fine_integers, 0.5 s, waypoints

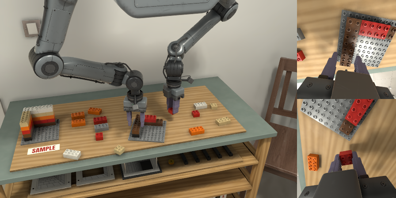R 183 -116 84, 0 0 -100, 94 35 0, 31. L 136 72 73, 0 0 -100, -40 -92 0, 46. Base. Camera -861 287 787, 83 -23 -50, -27 -96 -1
18305,-11642,8380,-17911,-25757,-44,3051,13636,7211,7330,30763,-6350,-4,4566,0,0,0

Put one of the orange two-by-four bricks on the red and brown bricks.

17270,-5531,8826,-25607,-18214,41,0,22413,13426,7571,27218,-15672,33,4566,-3,3,1
